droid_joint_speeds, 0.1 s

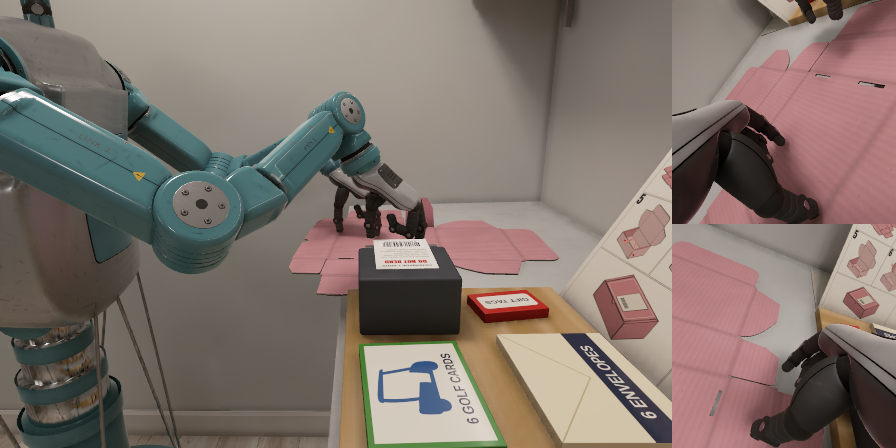R joints 62 13 -45 86 21 -98 81, 614 -97 886, 0 30 -95, 81 -56 -18, 44, tips 15 6 125, 15 87 126, 6 44 74. L joints 49 17 -32 89 35 -77 -1, 595 111 843, 1 0 -100, -83 56 0, 48, tips 15 -4 124, 15 -91 125, 6 -43 74. Torso joints 257. Base. Camera 417 -763 1118, 14 95 -28, 99 -16 -4

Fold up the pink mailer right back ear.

[0.01, 0.07, -0.09, -0.19, 0.08, 0.11, 0.62, 0.52, 0.000, 0.000, 0.000, 0.000, 0.000, 0.000, 0.000, 0.000, 0.000, -0.04, 0.00, -0.01, -0.01, -0.01, 0.04, -0.01, 0.49, 0.000, 0.000, 0.000, 0.000, 0.000, 0.000, 0.000, 0.000, 0.000, 0.009, 0.000, 0.000, 0.00]
